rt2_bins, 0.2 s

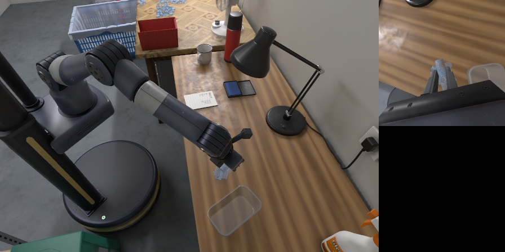R 198 -669 858, 41 -9 -91, -21 -98 0, 20. Camera -182 -812 1520, 49 40 -77, 60 -80 -3

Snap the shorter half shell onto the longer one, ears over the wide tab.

0 104 132 119 128 128 179 255
